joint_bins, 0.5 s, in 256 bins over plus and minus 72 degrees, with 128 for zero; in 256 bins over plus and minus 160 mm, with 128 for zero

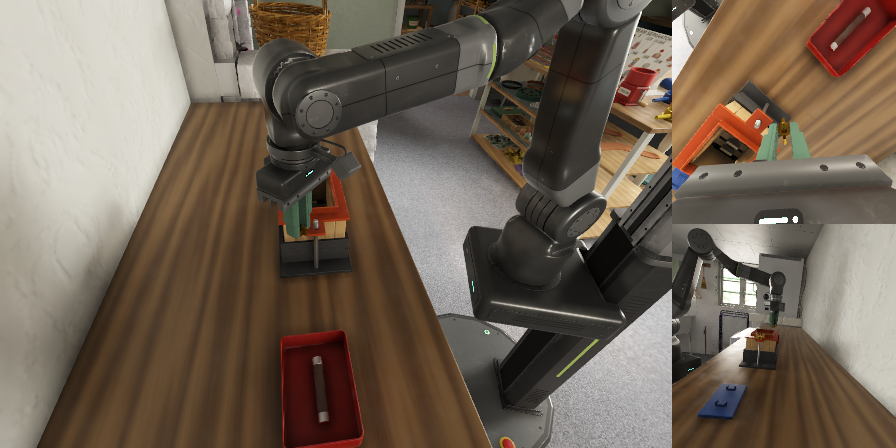R joints -32 33 67 0 80 55, 550 232 145, 0 0 -100, 40 92 0, 17. Torso joints 462. Base. Camera 435 614 502, 11 -74 -67, -98 -17 3

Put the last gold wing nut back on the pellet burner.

131 120 137 128 126 118 0 128 128 128 128
